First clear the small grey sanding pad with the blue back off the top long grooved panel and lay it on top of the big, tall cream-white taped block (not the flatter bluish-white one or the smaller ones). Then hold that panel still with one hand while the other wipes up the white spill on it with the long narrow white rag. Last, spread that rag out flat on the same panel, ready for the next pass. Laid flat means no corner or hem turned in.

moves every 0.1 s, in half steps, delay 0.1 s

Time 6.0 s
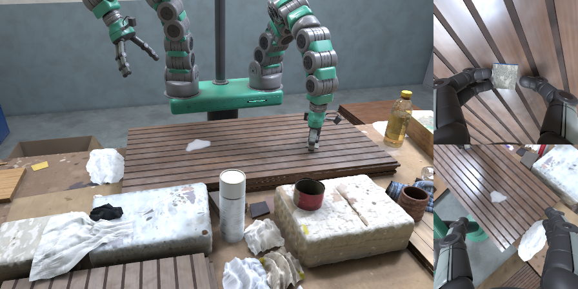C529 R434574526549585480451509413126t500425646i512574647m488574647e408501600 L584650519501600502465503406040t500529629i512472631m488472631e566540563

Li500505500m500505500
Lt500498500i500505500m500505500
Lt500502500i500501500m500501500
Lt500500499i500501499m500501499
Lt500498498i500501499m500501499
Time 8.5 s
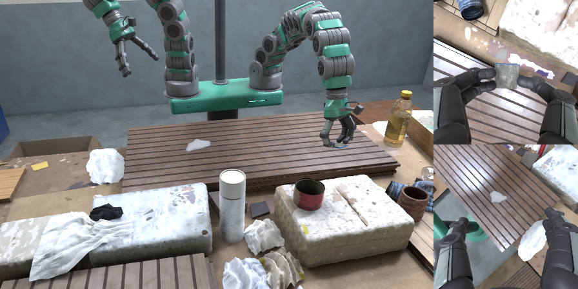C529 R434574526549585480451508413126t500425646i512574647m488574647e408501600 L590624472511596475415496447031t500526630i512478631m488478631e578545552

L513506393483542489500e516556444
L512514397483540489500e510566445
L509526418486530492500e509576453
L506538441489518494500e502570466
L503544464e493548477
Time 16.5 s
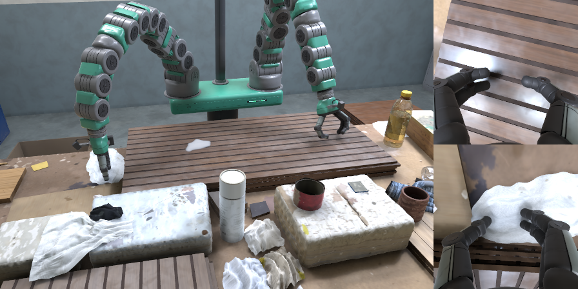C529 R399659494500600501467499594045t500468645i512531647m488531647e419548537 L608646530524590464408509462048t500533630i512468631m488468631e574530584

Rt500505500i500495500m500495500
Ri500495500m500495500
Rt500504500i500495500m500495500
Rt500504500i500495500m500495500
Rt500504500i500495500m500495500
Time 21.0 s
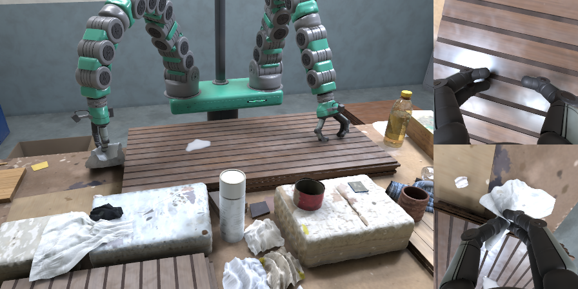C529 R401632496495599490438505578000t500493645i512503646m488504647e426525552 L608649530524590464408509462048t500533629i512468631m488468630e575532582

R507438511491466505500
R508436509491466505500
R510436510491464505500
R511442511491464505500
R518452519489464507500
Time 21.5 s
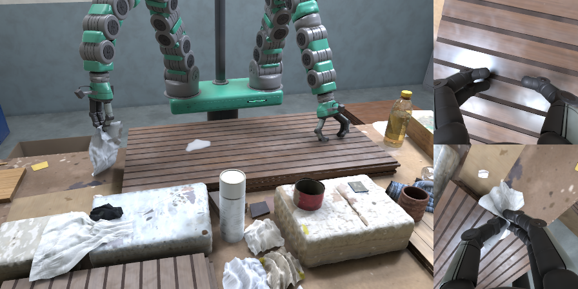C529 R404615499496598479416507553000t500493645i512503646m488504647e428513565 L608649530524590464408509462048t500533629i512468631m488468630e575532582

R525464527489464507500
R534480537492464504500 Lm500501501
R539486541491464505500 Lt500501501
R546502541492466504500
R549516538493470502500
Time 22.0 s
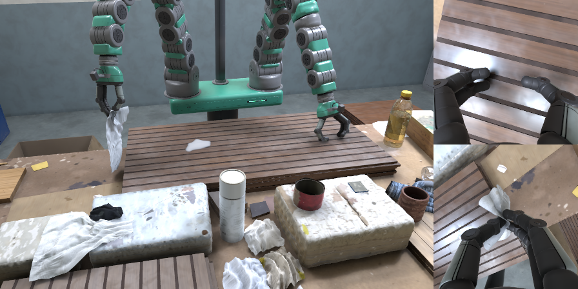C529 R412608507499595469402506521000t500493645i512503646m488504647e429506581 L608649530524590464408509462048t500533629i512468631m488468630e575532582

R558536530494474498500
R564552525499478494500
R566562519501482493500
R564564515501484493500
R567566515501482493500 Lm500500501
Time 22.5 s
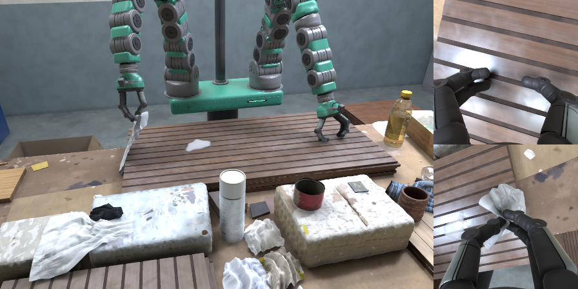C529 R429620514508594466400509500000t500493645i512503646m488504647e429512583 L608649530524590464408509462048t500533629i512468631m488468631e575532582

R566566516501482493500
R566562513499484492500
R567560515501486493500 Lt500501501
R563552514
R563542511498496499500
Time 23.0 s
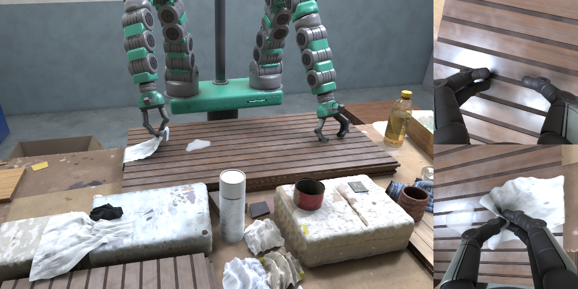C529 R445636518518593468402514486000t500493645i512503646m488504647e429520577 L608649530524590464408509462048t500533629i512468631m488468631e574532582

R564534509 Lt500501502
R562528508
R562516505
R560504501
R560500504 Lt500500502
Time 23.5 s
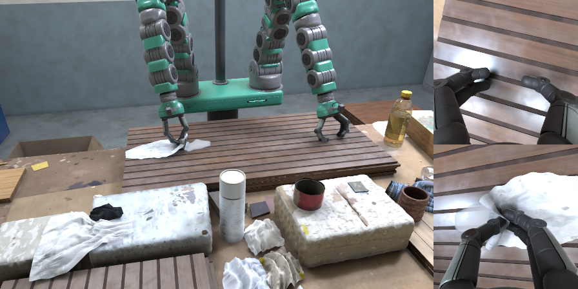C529 R464644520519593468402514485000t500493645i512503646m488504647e443524572 L608649530524590464408509462048t500533630i512468631m488468631e575532582

R560500511
R557498522
R553498529
R554500525
R558500517
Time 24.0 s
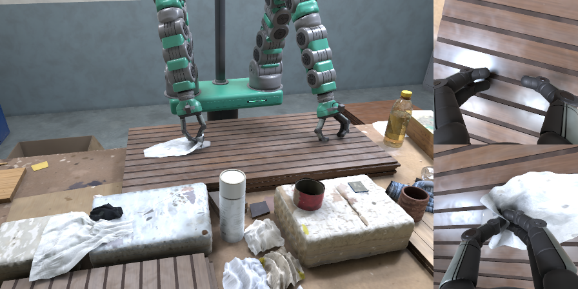C529 R479644525519593468402514485000t500493645i512503646m488504647e457523575 L608649530524590464408509462047t500532630i512468631m488468631e575532582

R559500503501500498500 Lm500500499
R557502492
R557502492
R560500499
R556498513
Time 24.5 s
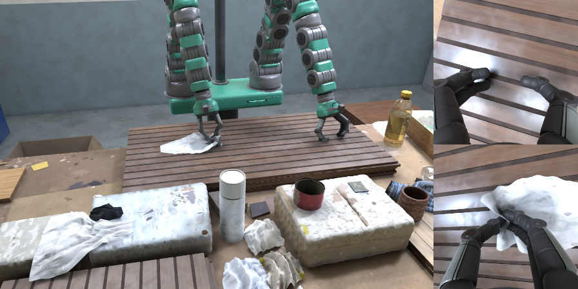C529 R494644526519593469402515485000t500493645i512503646m488504647e469523574 L608649530524590464408509462047t500532630i512468631m488468630e575532582

R552498528 Lt500502501
R552498531
R554500525 L500506503
R557500515
R560500504
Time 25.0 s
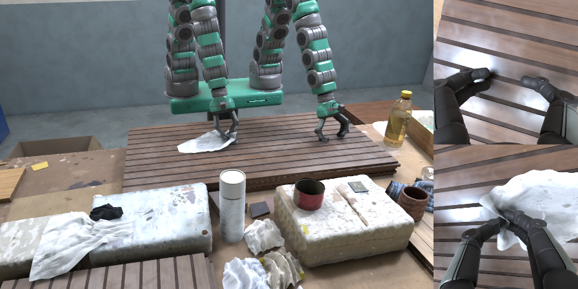C529 R510644532519593468402515485000t500493645i512503646m488504647e486523581 L608649530524590464408509462047t500532630i512468631m488468630e575532582

R561500500
R563500501
R565500505
R567502509 Lt500503502
R558502510
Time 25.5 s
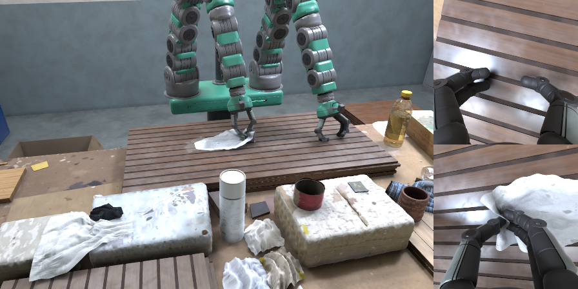C529 R527644533519593468402515485000t500493645i512503646m488504647e503525585 L608649530524590464408509462047t500532630i512468631m488468630e575532582

R547500509
R526498503
R508498499
hold
R500500500
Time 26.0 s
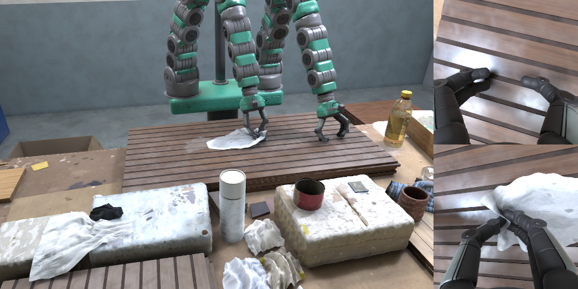C529 R535644534519593468402515485000t500493645i512503646m488504647e508526587 L608649530523590464408509462047t500532630i512468631m488468630e575532582

R501500498502500501500
R507502498508498506500e516502492
R514504498517498511500e530506488
R517506501522498514500e540512485
R518504499522496514500
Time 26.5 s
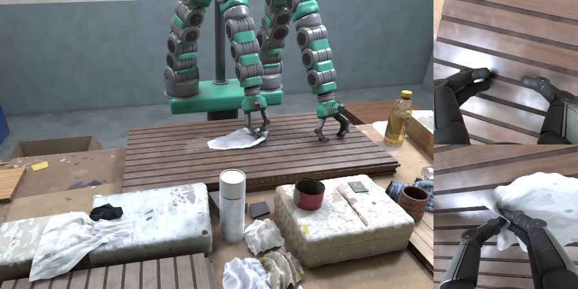C529 R537644534515595474402512485000t500493645i512503646m488504647e512526586 L608649530523590464408509462047t500532630i512468631m488468630e575532582

R517506501522496514500
R521504499522496514500
R518504499522498514500
R518506499520498513500t500519490m500484492
R524504501512498507500t500512493i500492495m500490494
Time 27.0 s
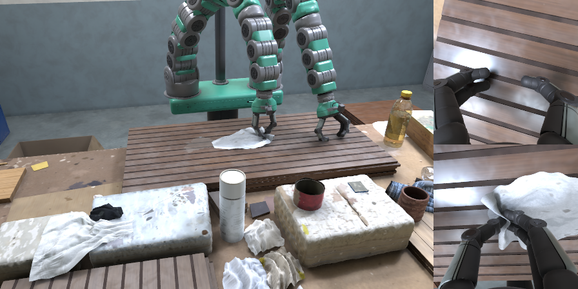C529 R541646534501600494401500483000t500493645i512503646m488504647e522531580 L608649530523590464408509462047t500532630i512468631m488468630e575532582

R529504505t500505497i500498498m500497497
R530502503t500494500i500509500m500508499
R526502505t500497501i500505501m500504500 Lt500502502
R523502506t500491501i500511500m500509500
R525500504t500495501i500505501
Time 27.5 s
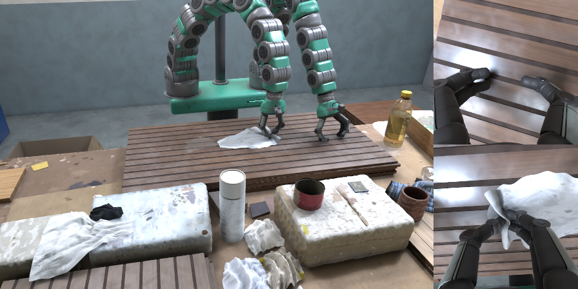C529 R549646536498600499402498482001t500491645i512508646m488509646e527535578 L608649530523590464408509462047t500532630i512468631m488468630e575532582

R526502505t500489500i500509500m500511500
R526502505t500493500i500502500m500506500
R528500504t500487501i500507500m500510500
R528500504t500483501i500512500m500514500
R523500503500500500500t500477499i500520499m500516499
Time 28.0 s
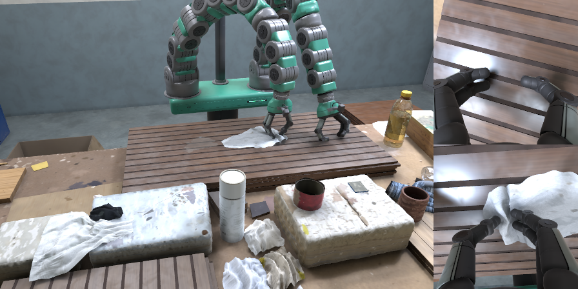C529 R556646537498600499402498482023t500479645i512518647m488521646e531537579 L608649530523590464408509462047t500532630i512468631m488468630e575532582

R519500502t500473498i500525498m500515500
R513492503t500471496i500521499m500514500
R509478502t500478498i500516500m500515501 Lt500503502
R506452499t500489501i500513501m500516500
R503436500t500499503m500512500
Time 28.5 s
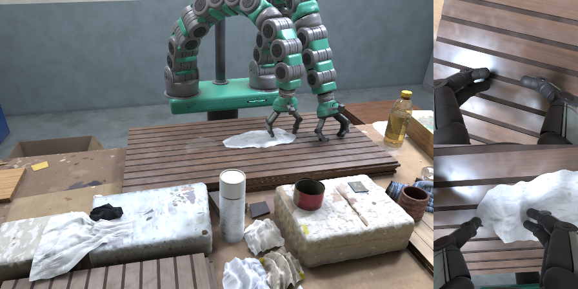C529 R560643538498600499402498482084t500443643i512546646m488543647e532534581 L608649530523590464408509462047t500532630i512468631m488468630e575532582

R503454500t500504503
R501486498
hold
hold
hold
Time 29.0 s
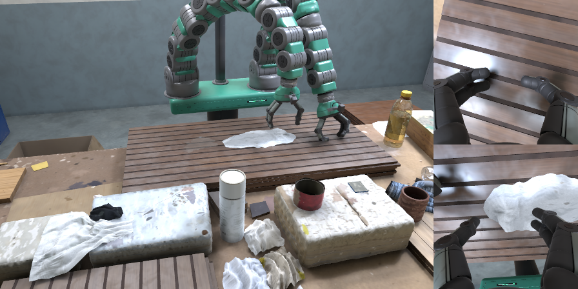C529 R560635538498600499402498482090t500446646i512553647m488553647e531531582 L608649530523590464408509462047t500532630i512468631m488468630e575532582

hold
R488500499t500508500i500495500m500494500
R478502496t500513500i500489500m500489500
R468504492500498500500t500513500i500488500m500488500
R459504488t500508500i500488500m500488500
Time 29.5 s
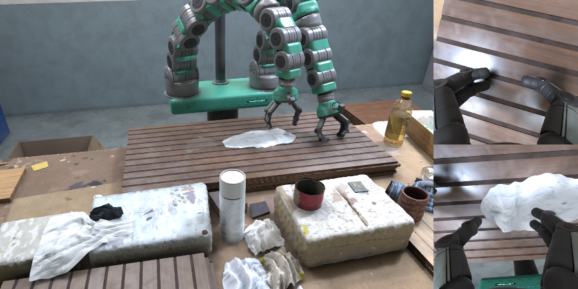C529 R557635537498600499402498482075t500454646i512547647m488546647e528530581 L608649530523590464408509462047t500532630i512468631m488468630e575532582

R446502485500498500500i500488500m500488500
R437504483t500502500i500488500m500488500
R433504485502498501500t500505500i500488500m500488500
R434504484500496500500t500510500i500488500m500488500
R432504482t500512500i500488500m500488500
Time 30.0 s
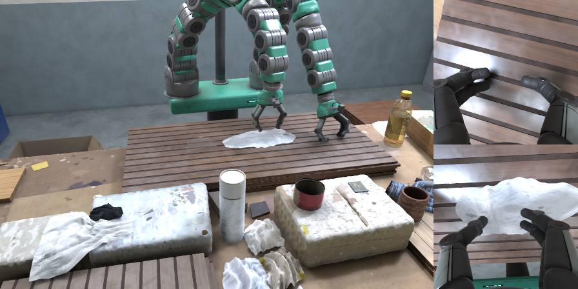C529 R541636533498600500402498480051t500462646i512530647m488529647e519527577 L608649530523590464408509462047t500533630i512468631m488468630e575532582

R431506481500498500500t500513500i500493500m500495500
R432506482t500513500i500495500m500495500
R434506484502498501500t500503499i500497499m500497499
R434506484t500508497i500491498m500491498
R437506486499496502500t500502499i500499500m500499500
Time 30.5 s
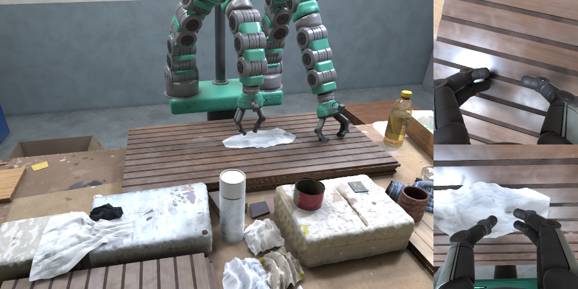C529 R525638529499600500402499478026t500477646i512520647m488520647e510525573 L608649530523590464408509462047t500533630i512468631m488468630e575532582

R446508488t500509498i500496499m500496499
R460510489t500499501i500502501m500502501
R475518493t500501500i500499500m500499500
R487526497t500505499i500494499m500494499
R496526499t500500501i500501501m500501501 Lt500502502
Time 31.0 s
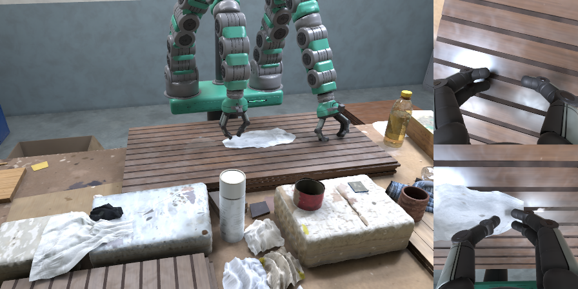C529 R512641526499600500403499477018t500481645i512517646m488517646e502527568 L608649530523590464408509462047t500533630i512468631m488468630e575532582

R500522500t500499501i500502501
R500516500500500500500i500504501m500504501
R497510500
R482504501500504500500
R462502503500508500500
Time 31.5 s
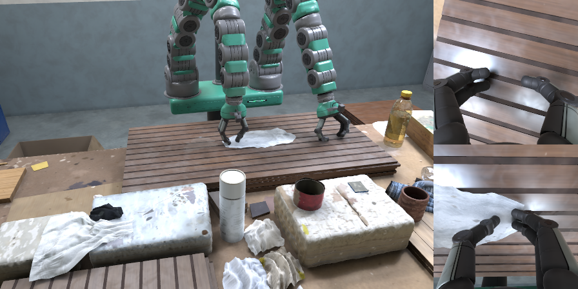C529 R511646525499600500403499477019t500481645i512518647m488518647e502529567 L608649530523590464408509462047t500533630i512468631m488468630e575532582

R446502504500510500500
R439500503502512501500
R436500503502512501500 Lt500501502
R436500503500512500500
R435500502499512502500
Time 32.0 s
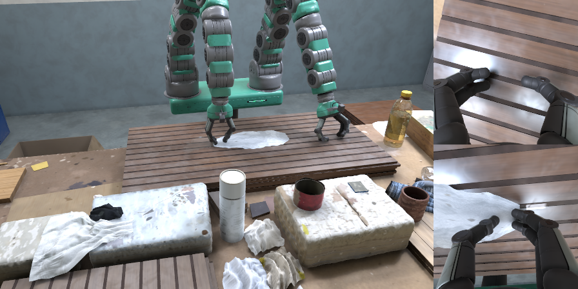C529 R496646526499600501401499487020t500481645i512518647m488518647e490527565 L608649530523590464408509462047t500533630i512468631m488468630e575531582

R435500502499512502500
R435500502500512500500
R436500501502512501500
R437500499500510503500
R436500498499508502500
